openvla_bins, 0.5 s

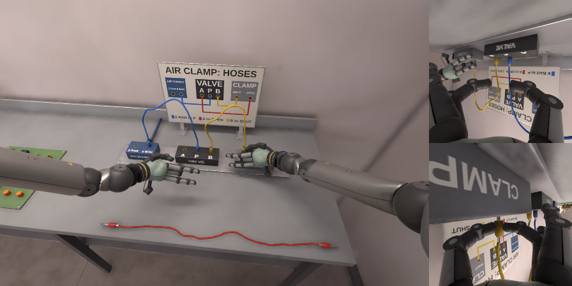R 123 33 901, -62 -16 77, -73 49 -48, 9, tips 0 -16 130, 23 78 145, 0 11 130, -23 78 145. L -138 70 781, 56 -13 82, -77 -45 46, 28, tips 0 24 129, 23 -103 129, 0 -22 131, -23 -102 130. Base. Camera 743, 0 -70 -71

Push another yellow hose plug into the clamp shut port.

128 129 129 128 128 128 0 128 128 128 128 128 128 128 128 130 128 128 128 128 128 128 128 128 128 58 128 128 128 128 128 128 128 128 128 128 128 128 128 128 128
